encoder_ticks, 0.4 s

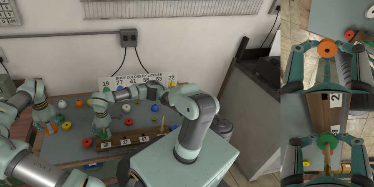R joints 83 5 -85 88 -135 115 103, 475 57 111, 0 0 -100, -52 85 0, 50, tips 0 -33 146, 29 17 146, -28 17 146. L joints 120 39 -123 85 -94 95 -55, 552 283 228, 0 0 -100, 45 -89 0, 48, tips 0 32 146, 27 -16 146, -28 -16 146. Torso joints 288. Base. Camera -112 277 890, 61 -48 -63, -59 -80 3
2997,2100,1080,3045,509,3360,3219,50,0,-33,146,29,17,146,-28,17,146,3408,2488,643,3011,975,3127,1424,48,0,32,146,27,-16,146,-28,-16,146,288,0,0,2048

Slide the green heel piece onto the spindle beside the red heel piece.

3026,2106,1084,3054,529,3372,3189,71,0,-47,146,41,23,146,-41,24,146,3409,2488,644,3015,975,3127,1429,33,0,13,139,2,-3,135,-3,-3,135,288,0,0,2048
